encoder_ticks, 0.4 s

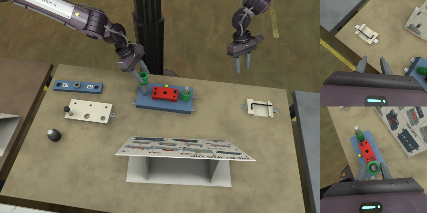R joints 83 71 -122 134 -27 -30 -96, 363 -145 176, 36 35 -86, 71 -71 1, 39. L joints 88 70 -125 123 -34 -44 -47, 434 280 154, 50 8 -86, 15 -99 0, 40. Torso joints 916. Base. Camera 888 -227 902, -45 13 -89, 29 96 -1
2992,2853,660,3568,1742,1711,960,39,3044,2848,623,3449,1657,1550,1517,40,916,0,0,2048

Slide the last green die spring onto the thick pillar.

2958,2832,651,3534,1783,1714,935,0,3044,2848,623,3450,1657,1550,1517,40,916,0,0,2048
